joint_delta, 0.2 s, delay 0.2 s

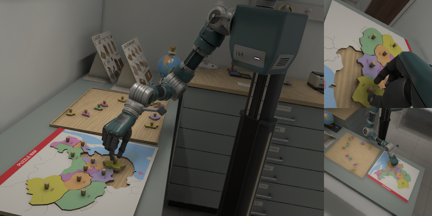R joints 13 23 -27 99 18 -55 14, 552 -87 52, 14 7 -99, 94 30 15, 10, tips 15 29 125, 15 64 126, 7 44 74, -10 40 66, -21 39 60. Torso joints 778. Base. Camera 1080 677 564, -63 -70 -33, -76 63 14

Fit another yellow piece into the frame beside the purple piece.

R498495498484498517497490t500510500i501489500m500500500r500500500l501500500 B500500500
